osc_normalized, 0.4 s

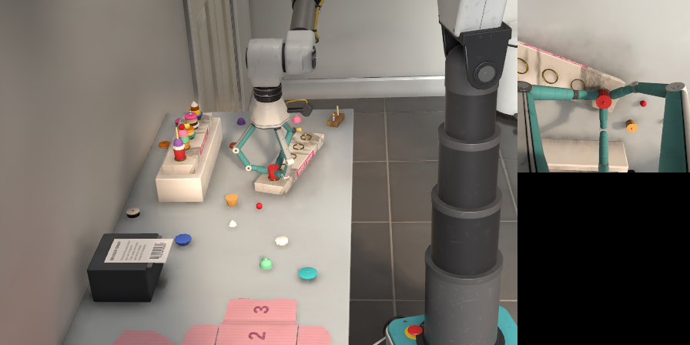R 372 -188 15, 1 0 -100, 66 75 1, 20, tips 0 -16 167, 15 8 167, -14 8 167. Base. Camera 589 1445 964, -10 -87 -49, -99 15 -8

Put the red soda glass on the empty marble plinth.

[0.000, 0.000, 0.000, 0.000, 0.000, 0.000, 0.67, 0.000, -0.038, 0.004, 0.038, 0.021, 0.005, -0.039, 0.021, 0.005, 0.000, 0.000, 0.000]
